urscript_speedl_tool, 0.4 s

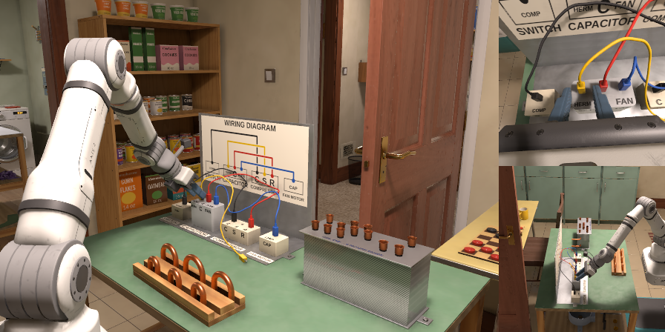R -162 373 1244, 49 71 51, 72 0 -70, 32. Base. Camera 1296, 0 23 97, 100 1 0

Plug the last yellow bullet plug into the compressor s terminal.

speedl(in_tool([-0.057, 0.016, -0.115, 0.11, -0.37, -0.14]), a=5)
rq_move(180)
set_base([0.000, 0.000, 0.000])
